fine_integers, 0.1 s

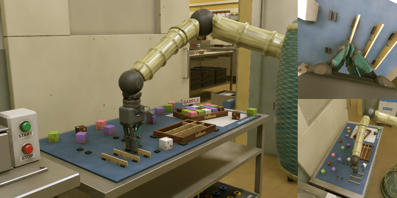R 640 211 34, 0 0 -100, 16 99 0, 3. Camera -27 1115 427, 54 -82 -19, -84 -55 -2
63987,21130,3401,2460,31307,-8,319

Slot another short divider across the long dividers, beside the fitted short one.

63837,20160,5262,2451,31304,4,0
